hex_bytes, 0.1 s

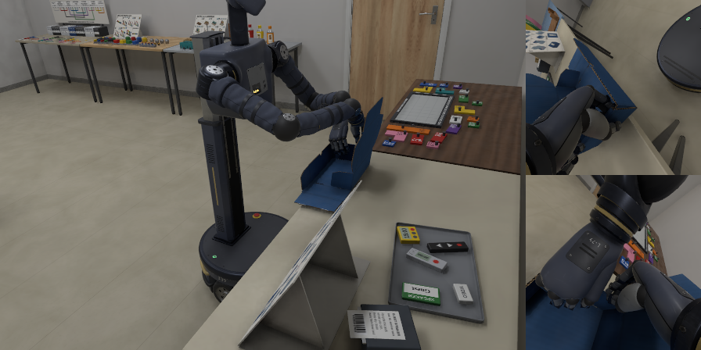R 359 711 1534, 12 99 0, 49 -6 87, 0, tips 14 40 124, 21 49 125, 5 48 123, -12 47 121, -27 89 109. L 289 762 1565, 30 95 2, 55 -20 81, 6, tips 14 -35 124, 21 -56 124, 4 -55 123, -12 -53 121, -27 -55 110. Base. Camera 1543, -3 48 88, 100 6 0

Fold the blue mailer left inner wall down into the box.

800800800800800800FFF8008167F3800800800800800800800800800800800800800800800800800800FF0800800800800800800800800800800800800800800800800800800
